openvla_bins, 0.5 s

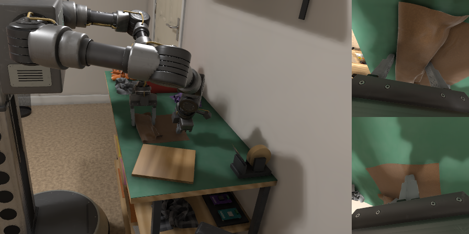R 13 56 1231, -19 58 79, 18 82 -55, 0. L -137 23 1266, 0 99 15, 97 -4 25, 75. Base. Camera 608, 8 -89 -44

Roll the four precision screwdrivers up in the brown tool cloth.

128 128 128 128 128 128 0 123 128 127 127 128 128 157 128 128 128
